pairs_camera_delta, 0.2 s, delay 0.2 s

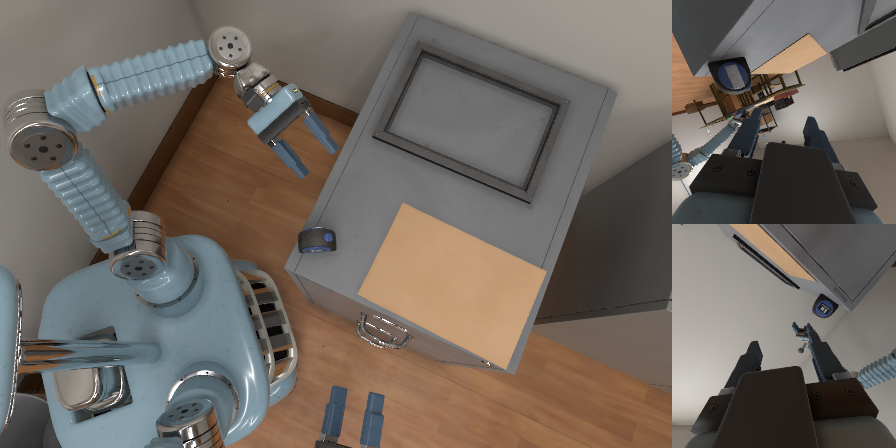R 32 273 793, 20 -92 33, -70 10 70, 68. L -34 -112 868, 64 76 15, 73 -53 -42, 61. Camera 961, -1 -24 -97

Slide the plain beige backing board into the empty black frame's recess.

R: position x=+31 y=-1 z=+32 rotation rx=-2.6 ry=+13.8 rz=+0.4 grip=-9 | L: position x=+86 y=+62 z=+7 rotation rx=+16.6 ry=+6.7 rz=+6.1 grip=-10
